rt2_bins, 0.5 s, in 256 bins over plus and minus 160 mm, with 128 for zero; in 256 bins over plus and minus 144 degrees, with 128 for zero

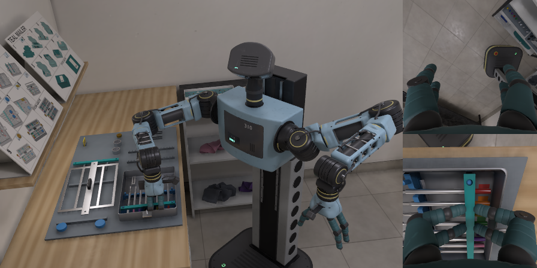R 480 -93 24, 0 0 -100, 61 79 0, 9, tips 19 -13 108, 19 13 108, -19 13 108, -19 -13 109. L 252 441 111, 0 0 -100, 0 -100 0, 112, tips 19 66 131, 19 -66 131, -19 -66 131, -19 66 131. Base. Camera 1056 860 980, -56 -65 -51, -73 68 -6

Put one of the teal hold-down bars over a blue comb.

0 128 128 129 128 128 128 215 128 124 129 128 132 129 128 132 129 128 123 129 128 128 128 128 128 128 0 128 128 128 128 128 128 128 128 128 128 128 128 128 128 128
